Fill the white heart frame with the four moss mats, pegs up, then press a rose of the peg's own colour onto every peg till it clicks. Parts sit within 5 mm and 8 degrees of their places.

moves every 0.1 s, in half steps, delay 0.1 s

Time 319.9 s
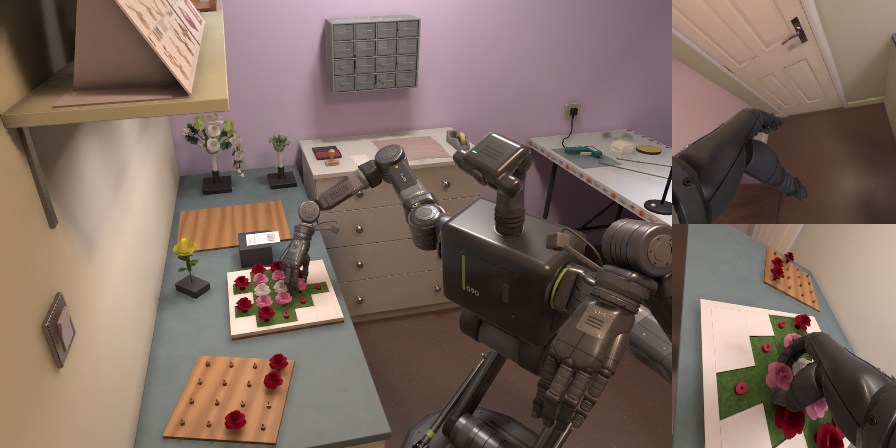C527 R465727584501600498453499412039t515519624i523573625m506573625r490543556l478541551e540649631 L575635383500600500575500567096t515512623i521394624m504394625r487393622l472396602e641646388

Rt501513498i499495499m500493498
R500496500t500504500i500498500m500498500
R500484500t500499500i500501500m500501500
R500474500t500499500i500501500m500501500
R501478498i500501500
Ri500501500m500501500r500499502l500499501
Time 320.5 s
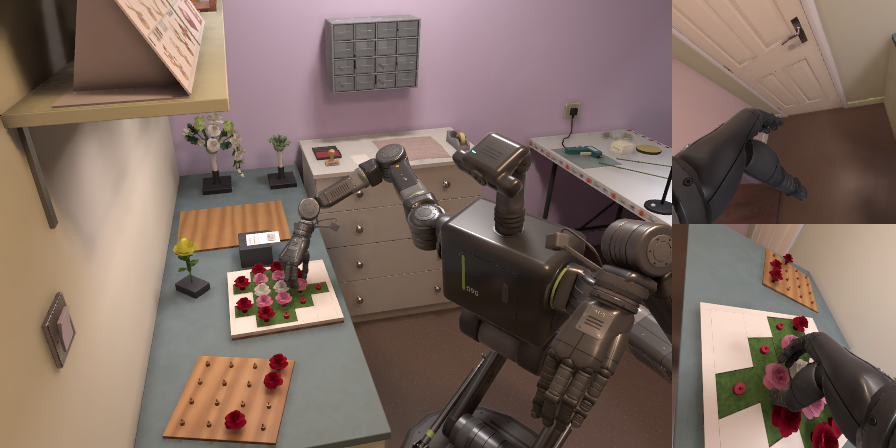C527 R465724584501600498453499412041t515517625i523574625m506574625r490543556l478541551e541648631 L574635383500600500575500567096t515512623i521394624m504394625r487393622l472396602e641646388

Rr500498504l501497503
Rt500504500i501497500m500497500r500498510l501498509
Rt500506500i500495500m500495500
Rm500495500
Rt500505500i500495500m500495500r500500501
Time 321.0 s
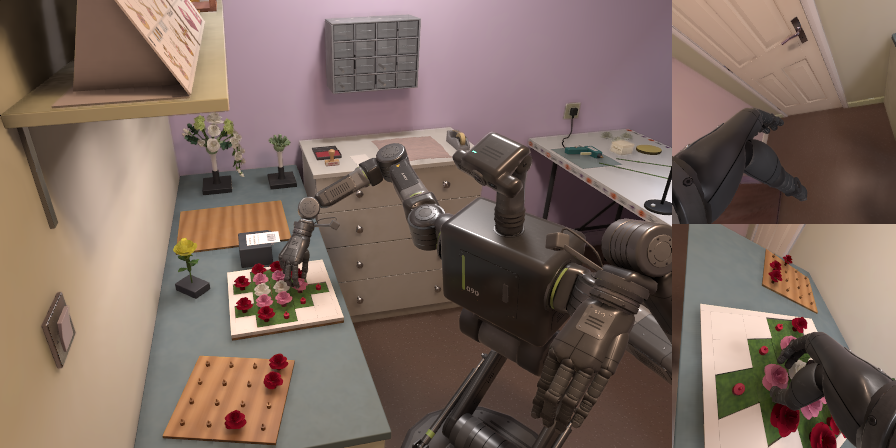C527 R465724584501600498453499412034t515521625i524571625m506571625r490540566l479539559e541648631 L575635383500600500575500567096t515512623i521394624m504394625r487393622l472396602e641646388

Rt501500500i500495500m500495500
Ri500495500m500495500
Rt501507499i500498500m500498499
Rt500512498i500499499m500498499r500500498l500500498
Ri500498499m500498499
Rm500496499r500500498l500500498
Rt501508498i499496499r500500498
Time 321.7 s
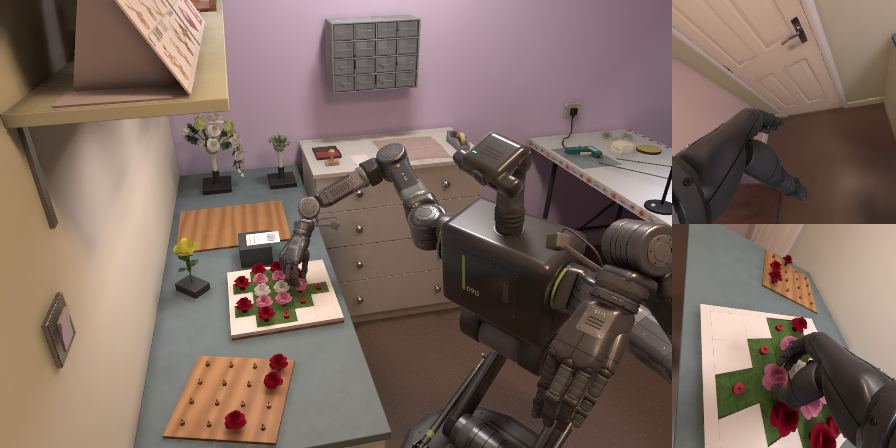C527 R465724584501600498453499412028t515524624i524567625m506568626r490540564l478539558e541648631 L575635383500600500575500567096t515512623i521394624m504394625r487393622l472396602e641646388

R501506498m500495498l501500499
R501512498
R501518498
R500524500
R502530501
R502534501
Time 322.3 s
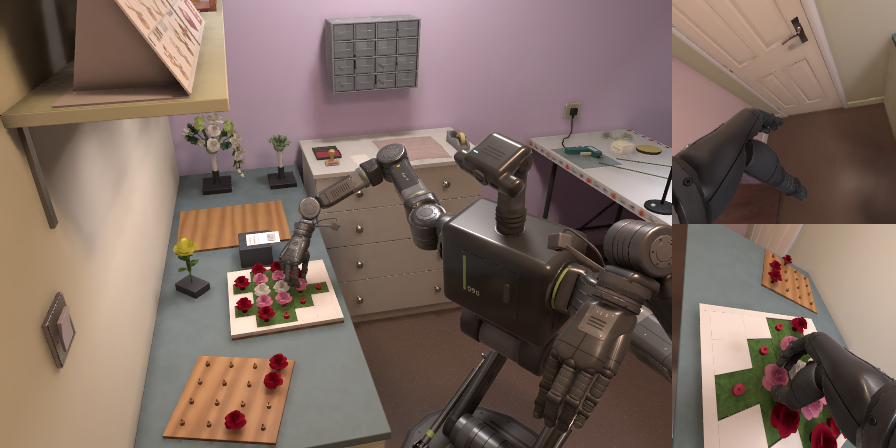C527 R465724583500600498452498412029t514522624i523566625m506568625r490540563l479539557e541648631 L575635382500600500575500567096t515512623i521394624m504394625r487393622l472396602e641646388

R502534501
hold
hold
R502522501
R502510501
